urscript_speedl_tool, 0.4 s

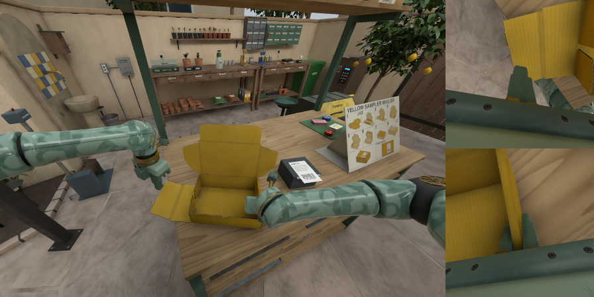R 129 488 306, 5 83 55, 100 0 -9, 9. L -227 422 341, -1 100 -1, 88 1 -47, 0. Base. Head 0 37. Camera 513, 0 60 80, 100 0 0

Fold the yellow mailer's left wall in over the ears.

speedl(in_tool([0.000, 0.000, 0.000, 0.00, 0.00, 0.00]), a=5) # right
rq_move(238) # right
speedl(in_tool([-0.019, -0.097, 0.102, 0.01, 0.01, -0.86]), a=5) # left
rq_move(255) # left
set_base([0.000, 0.000, 0.000])
set_head([0.00, 0.00])
